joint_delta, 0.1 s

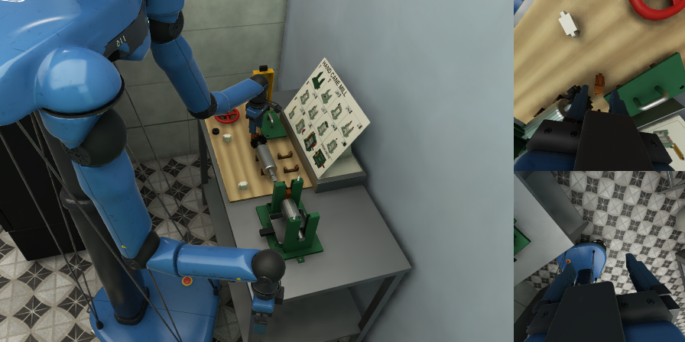R joints 8 0 110 0 -110 -8, 422 -266 222, 0 0 -100, 0 -100 0, 94. L joints 58 15 67 0 -82 97, 311 587 88, 0 0 -100, 42 91 0, 40. Torso joints 830. Base. Camera 404 -734 1253, -4 68 -73, 99 12 6

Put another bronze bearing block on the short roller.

L502512444503541503500 B500500500
